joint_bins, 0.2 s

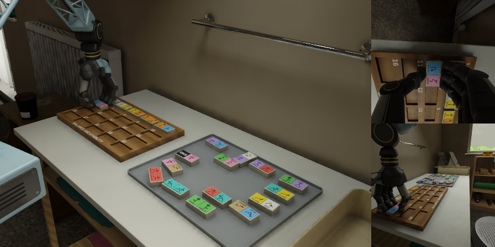R joints -33 61 -9 69 8 48 38, 810 393 807, 4 -1 -100, 97 -24 4, 37, tips 0 -30 176, 30 31 178, 0 30 178, -30 30 178. Torso joints 504. Camera -145 -607 1365, 76 47 -44, 53 -85 1

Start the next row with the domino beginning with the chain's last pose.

128 128 128 128 128 128 128 64 128 128 128 128 128 128 128 127 128 128 128 128 128
